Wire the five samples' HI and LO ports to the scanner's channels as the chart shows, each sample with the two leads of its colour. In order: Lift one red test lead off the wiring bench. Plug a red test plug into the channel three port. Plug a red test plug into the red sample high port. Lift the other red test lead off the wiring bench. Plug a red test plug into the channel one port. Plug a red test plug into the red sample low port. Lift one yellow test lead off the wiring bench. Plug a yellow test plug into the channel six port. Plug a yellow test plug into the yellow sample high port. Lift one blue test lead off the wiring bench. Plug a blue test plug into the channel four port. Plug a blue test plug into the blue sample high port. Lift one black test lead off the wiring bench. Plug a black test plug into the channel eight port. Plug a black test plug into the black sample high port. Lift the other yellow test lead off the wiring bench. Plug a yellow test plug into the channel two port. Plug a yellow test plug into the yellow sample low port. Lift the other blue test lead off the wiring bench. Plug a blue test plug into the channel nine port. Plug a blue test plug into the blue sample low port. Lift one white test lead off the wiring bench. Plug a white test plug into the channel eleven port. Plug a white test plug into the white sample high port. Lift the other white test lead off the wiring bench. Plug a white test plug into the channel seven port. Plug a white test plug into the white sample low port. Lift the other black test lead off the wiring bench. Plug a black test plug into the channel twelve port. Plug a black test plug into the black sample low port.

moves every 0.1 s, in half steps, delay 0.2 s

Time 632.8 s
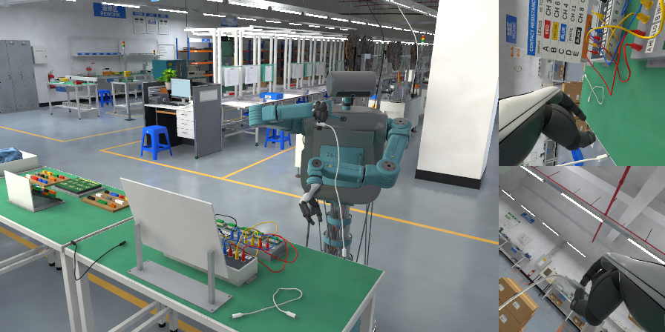C517 R555570591473558423481418446000t519536606i518557607m506545562e506576670 L560665599537582456577500564015t515474625i515433625m506456575e633626627

hold
hold
hold
hold
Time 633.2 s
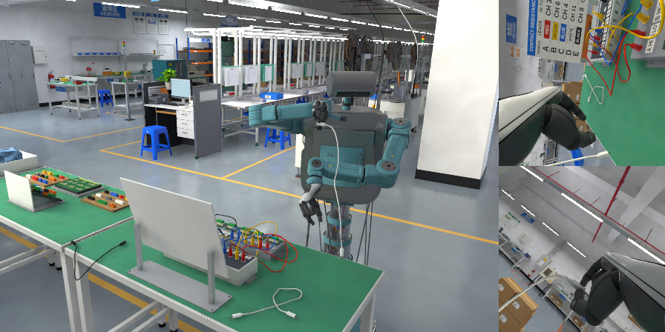C517 R555570591473558423481418446000t519536606i518557607m506545562e506576670 L560665599537582456577500564015t515474625i515433625m506456575e633626627

hold
hold
Rt500517489
hold
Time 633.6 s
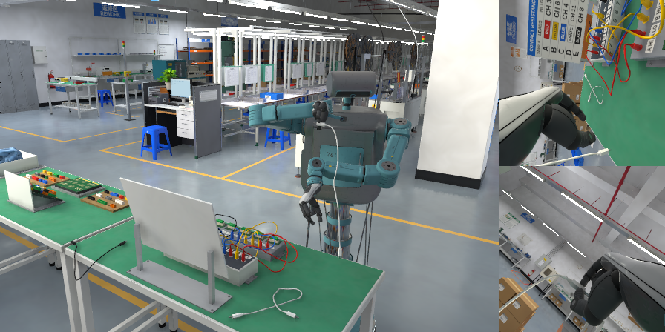C517 R555570591473558423481418446000t519536606i518557607m506545562e506576670 L560665599537582456577500564015t515474625i515433625m506456575e633626627

hold
hold
hold
hold
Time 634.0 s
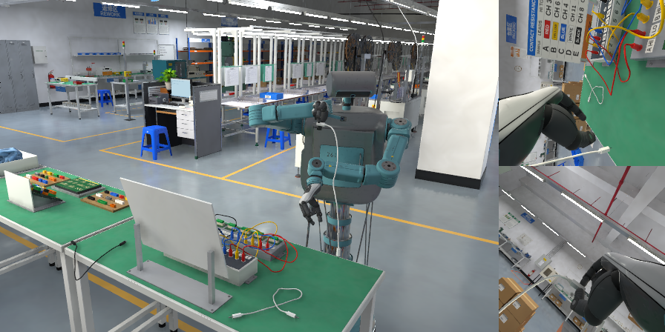C517 R555570591473558423481418446000t519536606i518557607m506545562e506576670 L560665599537582456576500564015t515474625i515433625m506456575e633626627

hold
hold
hold
hold
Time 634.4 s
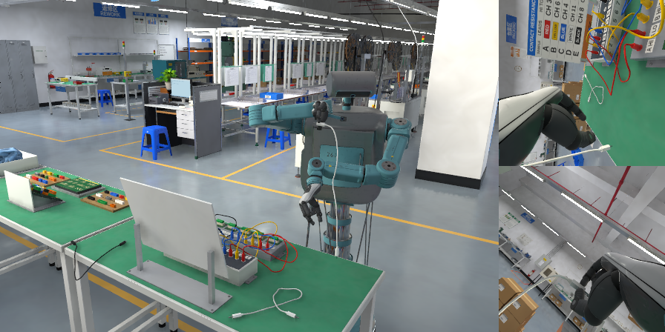C517 R555570591473558423481418446000t519536606i518557607m506545562e506576670 L560665599537582456577500564015t515474625i515433625m506456575e633626627

hold
hold
hold
hold
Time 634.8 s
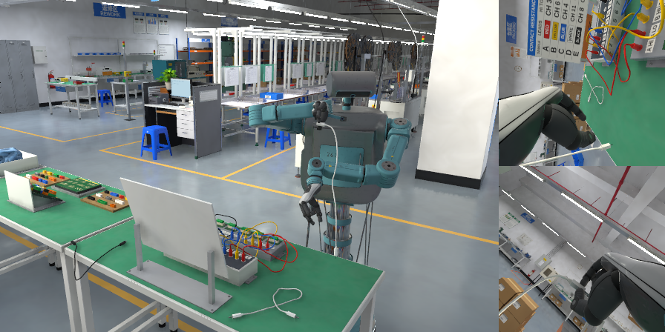C517 R555570591473558423481418446000t519536606i518557607m506545562e506576670 L560665599537582456577500564015t515474625i515433625m506456575e633626627

hold
hold
hold
hold
